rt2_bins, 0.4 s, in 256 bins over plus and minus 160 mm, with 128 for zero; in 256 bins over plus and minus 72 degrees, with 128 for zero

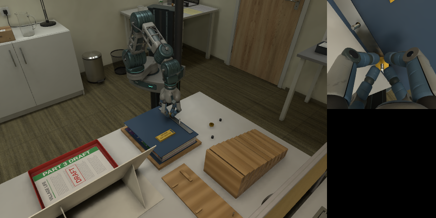R 383 352 839, -1 -1 -100, -12 -99 1, 18, tips 0 -18 157, 20 0 157, 0 19 157, -18 0 157. Base. Camera 1258 832 1597, -69 -41 -59, -51 86 -1

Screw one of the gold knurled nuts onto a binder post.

0 127 128 128 128 127 166 211 128 115 132 146 128 135 128 147 135 110 128 135 128 128 128
